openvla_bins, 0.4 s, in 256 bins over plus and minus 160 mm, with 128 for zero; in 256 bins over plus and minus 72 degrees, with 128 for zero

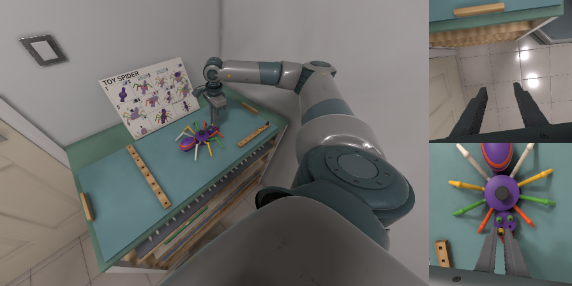R -1 -98 749, 0 65 76, -47 -67 58, 13. L -570 264 378, 0 65 76, 67 56 -48, 50. Base. Head -39 49. Camera 1388, 0 -65 -76

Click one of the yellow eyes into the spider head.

128 130 130 128 128 128 0 128 128 128 128 128 128 100 128 128 128 128 128
